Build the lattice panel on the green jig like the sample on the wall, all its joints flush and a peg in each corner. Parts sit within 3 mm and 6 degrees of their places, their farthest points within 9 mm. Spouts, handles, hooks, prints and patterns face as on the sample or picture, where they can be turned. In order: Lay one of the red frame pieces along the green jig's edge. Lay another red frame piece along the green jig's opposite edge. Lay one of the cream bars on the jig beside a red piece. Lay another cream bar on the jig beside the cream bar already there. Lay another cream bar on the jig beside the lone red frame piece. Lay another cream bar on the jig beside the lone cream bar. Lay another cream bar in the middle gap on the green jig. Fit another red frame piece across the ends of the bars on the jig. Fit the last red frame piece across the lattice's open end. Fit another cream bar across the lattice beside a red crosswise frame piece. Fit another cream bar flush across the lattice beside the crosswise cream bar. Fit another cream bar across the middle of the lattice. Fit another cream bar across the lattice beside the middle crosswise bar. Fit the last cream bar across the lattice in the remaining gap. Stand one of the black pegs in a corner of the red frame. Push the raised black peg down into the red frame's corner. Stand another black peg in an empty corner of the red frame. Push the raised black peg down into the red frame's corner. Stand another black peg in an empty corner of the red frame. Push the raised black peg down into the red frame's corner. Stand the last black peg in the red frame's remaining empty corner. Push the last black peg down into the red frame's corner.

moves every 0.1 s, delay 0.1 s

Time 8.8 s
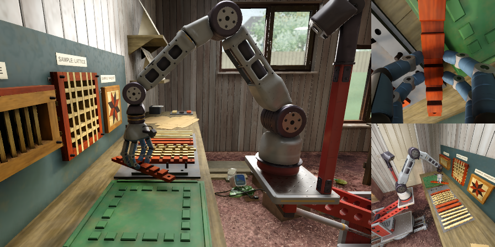C513 R457579430501600499439500420026t518480646i518522646m482522646r482480646e531458441

R488499467500519500500
R488500468500519500500
R488499468499520500500
R488500468499520500500
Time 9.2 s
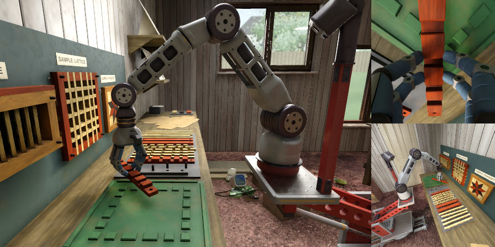C513 R452579417501600500420501440026t518480646i518522646m482522646r482480646e527461434

R488499468500520500500
R488500467500519500500
R488499467500519500500
R488500468500520500500
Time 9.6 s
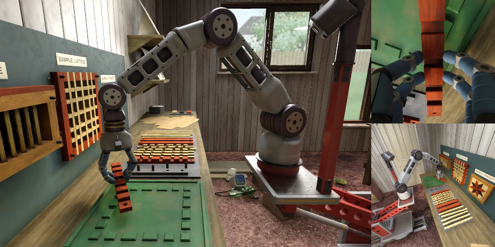C513 R447579403501600500407501464026t518480646i518522646m482522646r482480646e524466428

R489499470500520500500
R490500473500519500500i500485495r500511496
R492503478499516500500
R494510485499512500500
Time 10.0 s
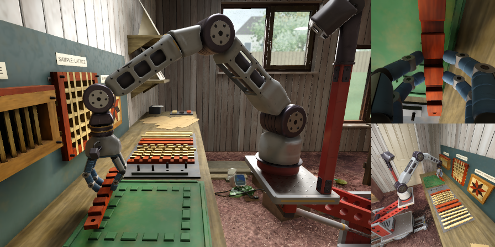C513 R442579391501600500400501491026t518480646i518522646m482522646r482480646e520472421

R497514492500507500500
R499516497
R500512499
R500507500
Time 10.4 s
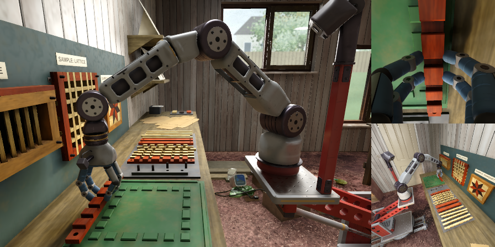C513 R441584387501600500400501503026t518480646i518522646m482521646r482479646e518476419

R500501500
hold
hold
R499500502499500501500
R499502503
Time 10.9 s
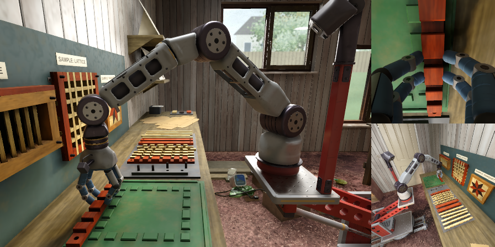C513 R441586387501600500400501502026t518480646i518522646m482521646r482479646e517477418

R499503503
R499504500
R500504500
R500504500
